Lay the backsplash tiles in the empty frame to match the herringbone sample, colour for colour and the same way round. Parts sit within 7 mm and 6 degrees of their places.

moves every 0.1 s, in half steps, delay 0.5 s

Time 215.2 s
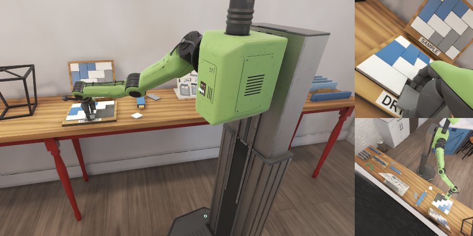C530 R382649502504600498477503597045t515517624i524577625m507577625r489543556e459588468

R502500499503500503500t500498500i500502500m500502500
R502500499505500506500t500497500i500503500m500503500
R502498499508498512500t500496500i500504500m500504500
R502496499509496516500i500502500m500503500r500499502
R503496497509494516500i500501500m500501500r500499505
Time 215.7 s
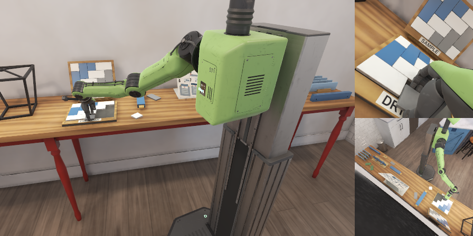C530 R382649502504600498477503597047t515516625i524577625m507578625r489543556e459587468

R502496499507494518500r500499505
R502496499506494519500r501499505
R500498500506492516500r501499505
R498500510r500499504
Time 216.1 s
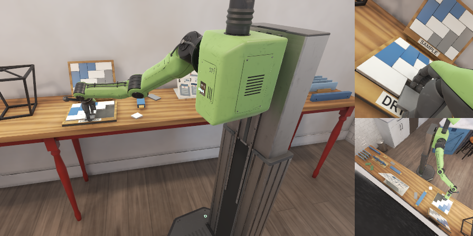C530 R382649502498600502475498597054t515512625i524581625m507582625r489543556e465592472

R494500524501502502500
R492500528500504497500
R494500526t500501500
R497500515
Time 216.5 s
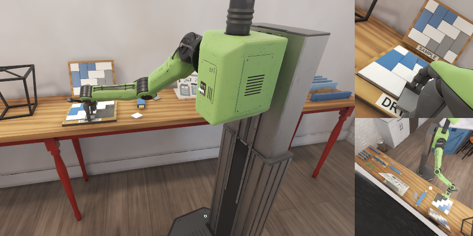C530 R382648502485599506472489595056t515511624i524582625m507582625r490541562e472595477

R500498506500502497500
R500484500496506485500
R499470496492510475500
R500474494494508481500
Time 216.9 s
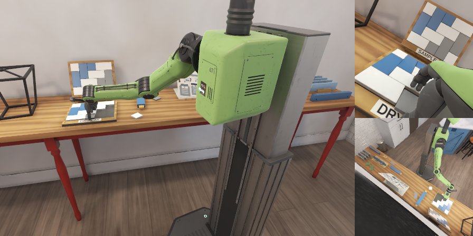C530 R381648507484598507472488595057t515510624i524582625m507582625r490541565e470593477

Rr500500501
hold
R501498502500500500500
R501498502501502502500t500496500i500505500m500504500
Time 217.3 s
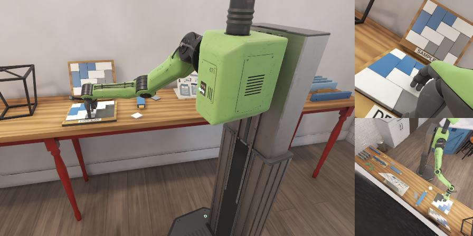C530 R381646508491599506474492596056t515511624i524582625m507582625r490541565e464589474

R512494505505510509500
R525490511509518516500
R533488514511522522500
R536486514509522523500
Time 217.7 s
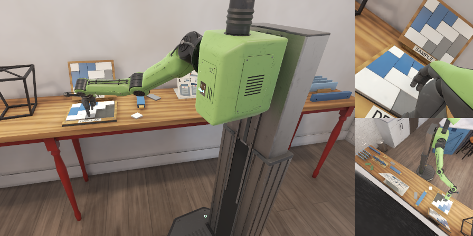C530 R381644508497600504476495597056t515511624i524582625m507582625r490541566e463588473

R534486513511520525500
R534488513509518526500
R539488515510516528500
R539486515509514529500
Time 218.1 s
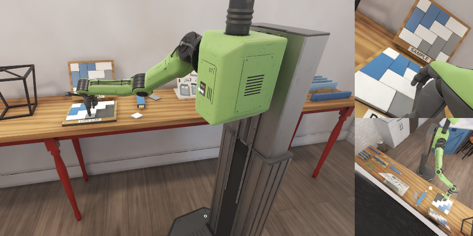C530 R384642509489599509486490598063t515508624i524586625m507586625r490541566e469591478

R540486516507514530500
R536488514506512529500
R523492509504506517500
hold
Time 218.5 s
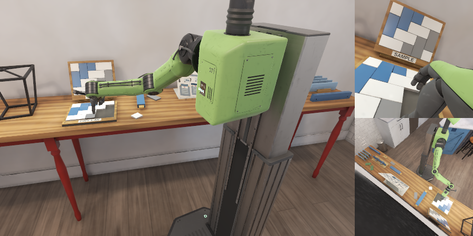C530 R391639513472594519503481598064t515508624i524586625m507586625r490541566e479591487

hold
hold
B500500499
B502500489
